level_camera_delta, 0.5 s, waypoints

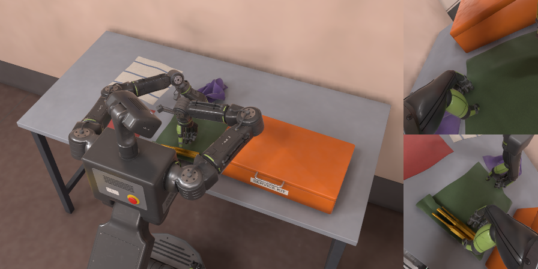R -115 1495 1312, -11 90 -43, 21 44 87, 36, tips 15 21 124, 21 72 126, 4 72 126, -13 73 121, -27 75 109. L -54 1545 1531, -5 100 -5, -100 -5 8, 36, tips 15 -21 125, 21 -72 125, 4 -72 125, -12 -72 121, -28 -75 109. Base. Camera 1562, -2 74 67, 100 2 0

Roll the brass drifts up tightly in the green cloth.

R516487515514501498501t500500500i500500500m500500500r500500500l500500500 L500501501500500501501t500500500i500500500m500499500r500500500l500501500 B500500500
